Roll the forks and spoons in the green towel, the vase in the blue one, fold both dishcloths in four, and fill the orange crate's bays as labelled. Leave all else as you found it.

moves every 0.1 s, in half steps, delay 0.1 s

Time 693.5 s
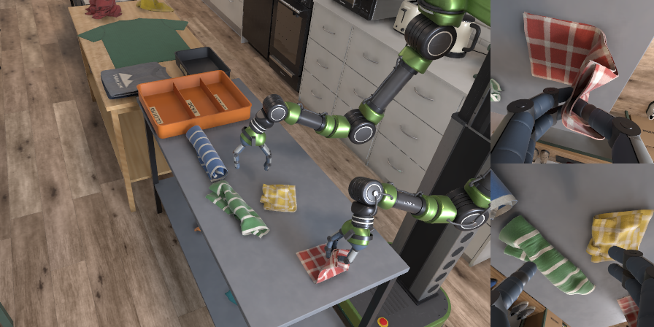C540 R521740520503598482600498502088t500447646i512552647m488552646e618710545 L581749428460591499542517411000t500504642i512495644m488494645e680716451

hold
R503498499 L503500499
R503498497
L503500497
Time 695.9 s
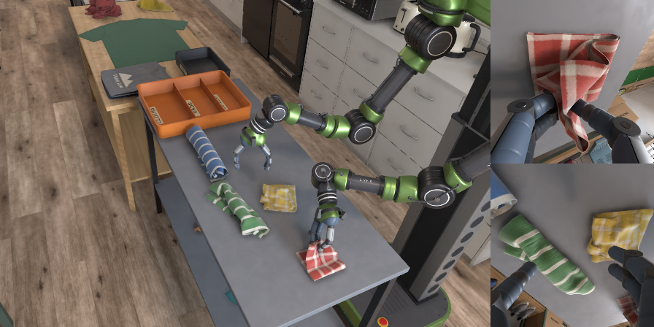C540 R521740519503598482600498501088t500447646i512552647m488552646e618710545 L575761445484583446538455419000t500504641i512495644m488494645e660708465

L499520511485502493500
L501512507489502495500
hold
hold
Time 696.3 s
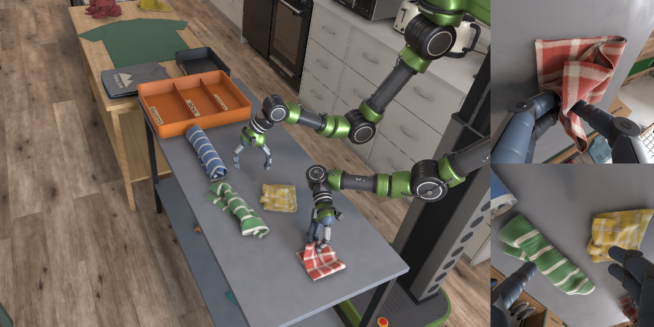C540 R521740519503598482600498501088t500447646i512552647m488552646e618710545 L574765446487579440536447423000t500504641i512495644m488494645e654704468

L503498499
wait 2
L503498497t500485492i500512494m500515493
L504496495t500499500i500500499m500502499
L505494494t500510504i500492502m500493502
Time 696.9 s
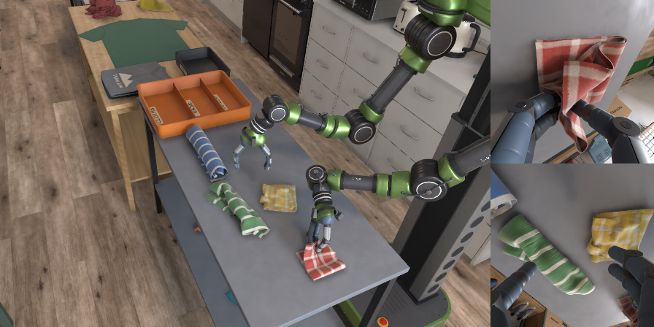C540 R521740519503598482600498502088t500447646i512552647m488552646e618710545 L574764446487579440536447423000t500504642i512495645m488494645e654704468

L505494494t500512504i500491502m500491502
L505494494t500516504i500489502m500489501
L505496494t500507501i500494501m500494500
L505496494t500506500i500494500m500494500
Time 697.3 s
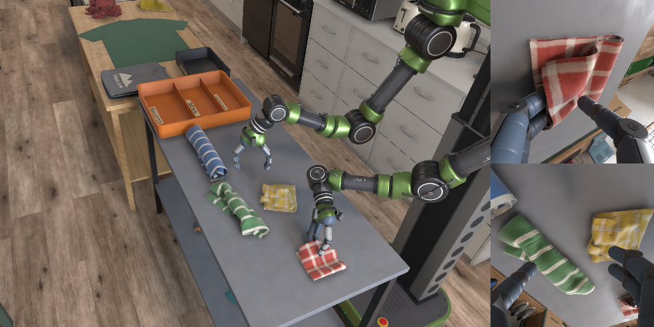C540 R521740519503598482600498502088t500447646i512552647m488552646e618710545 L575764445487579440536447423016t500517646i512485647m488485647e655705468

L505496494
L505494494t500505500i500495500m500495500
L505494494
L505494494t500505500i500494500m500495500
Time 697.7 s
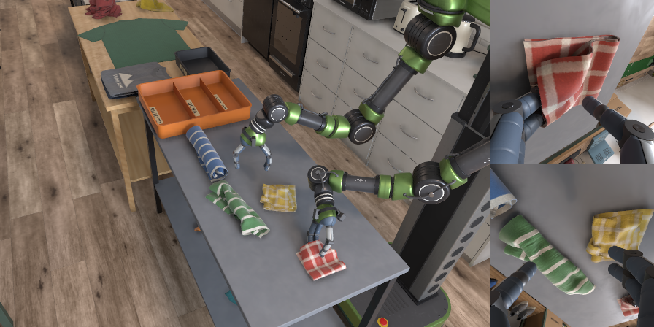C540 R521740519503598482600498502088t500447646i512552647m488552646e618710545 L575763444487579440536447423025t500522646i512480647m488480647e656705467

L505496494i500496500m500496500
L504496495
hold
hold
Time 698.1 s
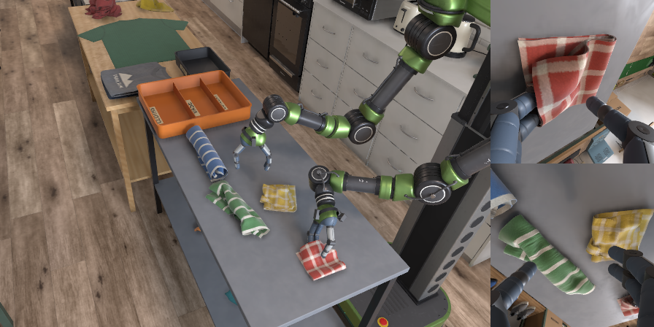C540 R521740519503598482600498502088t500447646i512552647m488552646e618710545 L576763444487579440536447423034t500526646i512475647m488475647e657706466

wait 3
L501498507502500501500
L500498515504500502500
L499496522505500503500
L498496523505500503500
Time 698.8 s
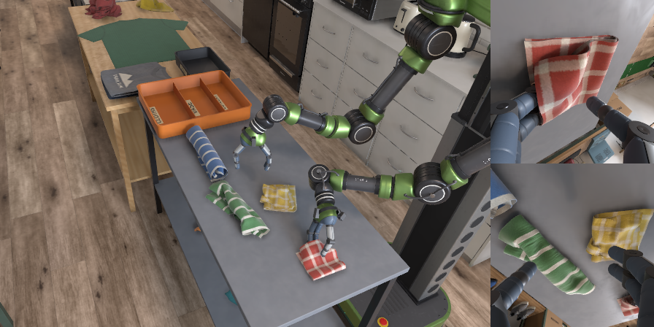C540 R521740519503598482600498502088t500447646i512552647m488552646e618710545 L575762445487579440536448423034t500526646i512475647m488475647e657706467

L496496522505500503500
L495496524507500503500
L497494525509500504500
L496492527511500505500
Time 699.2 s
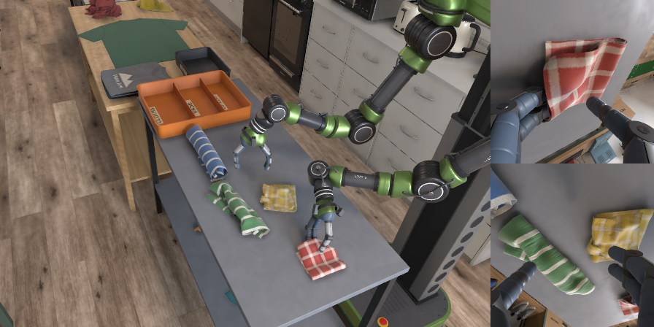C540 R521740519503598482600498502088t500447646i512552647m488552646e618710545 L574762450485581444537452421034t500526646i512475647m488475647e656705468

L495490524511500505500
L494486522513502506500t500503500i500497500m500497500
L494476517515504505500
L495470515515508505500
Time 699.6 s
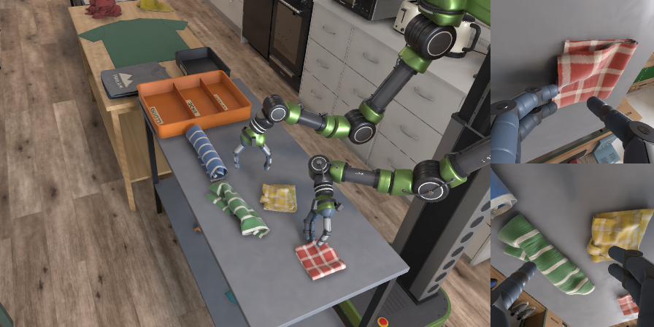C540 R521740519503598482600498502088t500447646i512552647m488552646e618710545 L573760454482585450538458417037t500527646i512474647m488474647e656705469

L495464511515510505500
L494460508516512503500
L493456506518514504500
L494458504516512503500
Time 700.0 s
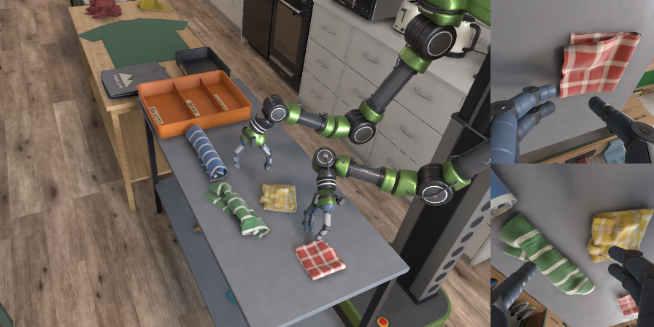C540 R521740519503598482600498502088t500447646i512552647m488552646e618710545 L571754457478589460533468411040t500529646i512472647m488472647e660707467

L498470504512508503500
hold
hold
hold
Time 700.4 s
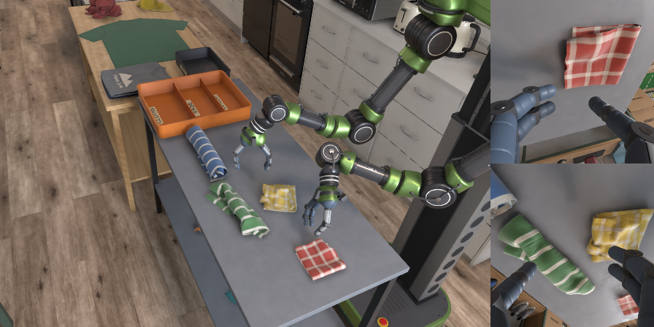C540 R521740519503598482600498502088t500447646i512552647m488552646e618710545 L570750458474591467529474408040t500529646i512472647m488472647e662709466

L503500499
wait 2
R515504491503500499500t500502500i500499500m500497500 L508500484508500497500
R526512486505502498500t500512500i500492500m500490500 L513502466516498494500t500499500m500501500
R535518481507502494500t500504500i500496500m500494501 L516504455521496492500
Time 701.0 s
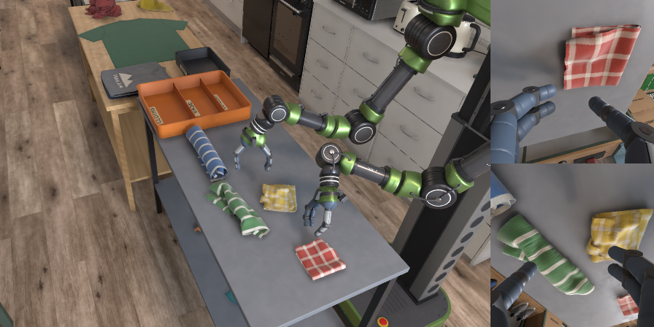C540 R522740519503598483600497501086t500448646i512551647m488550646e619711545 L571750457475592469529476407040t500529646i512472647m488472647e662709465

R538518480509502495500t500504499i500496499m500495500 L518504451521496492500
R538520480509502495500t500503500i500496500m500497500 L519504454522496490500
R538520480509500495500t500505500i500496500m500495500 L519504454522496490500i500501500
R537520482507502494500t500505500i500495500m500495500 L519504454524496491500
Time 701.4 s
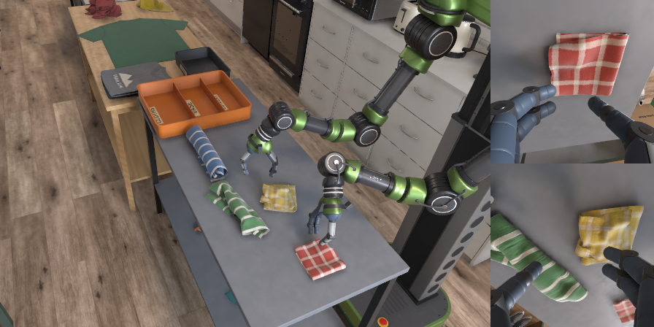C540 R528744515506599488600494500072t500455645i512545647m488544647e623712544 L574751448481596481530487406039t500528646i512472647m488473647e663710460

R537520482507502494500t500505500i500495500m500495500 L519504454523496493500
R534520483507502494500t500505500i500495500m500495500 L516506455521496492500
R529520485509500495500t500505500i500495500m500495500 L518508456521496492500
R523522488509500495500t500505500i500495500m500495500 L517510459519496491500
